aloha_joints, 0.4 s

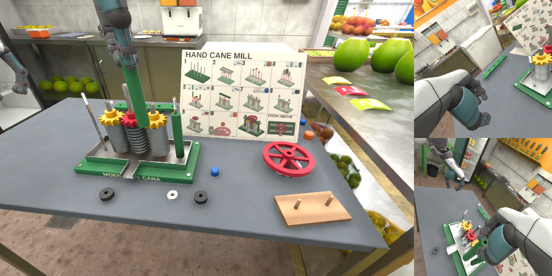R joints 154 17 -77 107 89 -82 58, 596 193 326, -1 -1 -100, 81 59 -1, 14, tips 22 42 152, 34 76 154, 9 76 154. L joints -8 92 69 97 97 -75 -5, 672 602 214, 0 0 -100, -97 26 0, 31, tips 22 -32 153, 34 -83 154, 9 -83 154. Torso joints 235. Base. Head 7 36. Camera 278 12 397, 80 11 -59, 13 -99 0
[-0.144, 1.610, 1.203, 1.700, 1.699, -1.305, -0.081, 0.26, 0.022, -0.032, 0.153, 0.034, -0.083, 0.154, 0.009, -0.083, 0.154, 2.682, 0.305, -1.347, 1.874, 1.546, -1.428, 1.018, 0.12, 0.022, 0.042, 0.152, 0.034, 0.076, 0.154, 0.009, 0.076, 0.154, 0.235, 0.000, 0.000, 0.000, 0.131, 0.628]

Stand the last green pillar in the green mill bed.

[-0.145, 1.608, 1.203, 1.702, 1.699, -1.303, -0.081, 0.25, 0.022, -0.032, 0.153, 0.034, -0.083, 0.154, 0.009, -0.083, 0.154, 2.670, 0.093, -1.325, 1.611, 1.478, -1.470, 0.992, 0.00, 0.023, 0.065, 0.144, 0.032, 0.063, 0.150, 0.009, 0.065, 0.149, 0.236, 0.000, 0.000, 0.000, 0.134, 0.628]
